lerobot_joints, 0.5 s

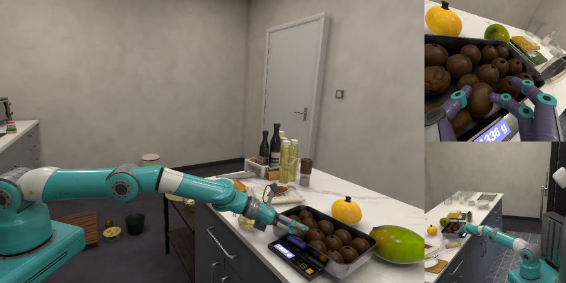R joints 70 79 26 -67 14 127, 279 -734 69, 13 -92 -36, -87 -28 41, 38, tips 0 -40 120, 10 28 123, -10 -4 115. Torso joints 534. Camera -336 -682 450, 92 30 -24, 31 -95 1
{"j1.pos": 70.1, "j2.pos": 79.2, "j3.pos": 26.4, "j4.pos": -66.7, "j5.pos": 14.5, "j6.pos": 126.9, "grip.pos": 36, "thumb_x.pos": 0.0, "thumb_y.pos": -40.1, "thumb_z.pos": 120.0, "index_x.pos": 9.7, "index_y.pos": 28.0, "index_z.pos": 123.4, "middle_x.pos": -9.7, "middle_y.pos": -3.6, "middle_z.pos": 115.1, "t1.pos": 533.8}

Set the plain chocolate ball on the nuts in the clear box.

{"j1.pos": 70.1, "j2.pos": 79.5, "j3.pos": 26.0, "j4.pos": -66.1, "j5.pos": 14.4, "j6.pos": 126.2, "grip.pos": 35, "thumb_x.pos": 0.0, "thumb_y.pos": -41.3, "thumb_z.pos": 124.3, "index_x.pos": 9.7, "index_y.pos": 28.4, "index_z.pos": 123.8, "middle_x.pos": -9.7, "middle_y.pos": -5.4, "middle_z.pos": 114.1, "t1.pos": 533.7}
